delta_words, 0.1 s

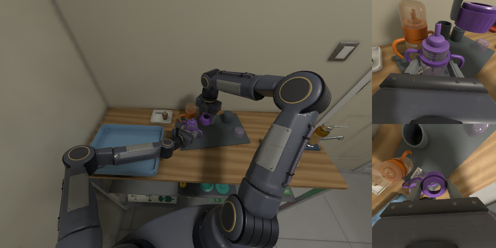R 103 547 521, 0 100 0, 79 0 -61, 62. L 31 642 529, 53 33 78, 82 0 -57, 67. Base. Camera 707, 0 75 66, 100 0 0

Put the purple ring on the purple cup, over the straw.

R left 40 up 18 away 5 ccw 11 close 2 L right 0 tipaway 0 close 6 B500500500
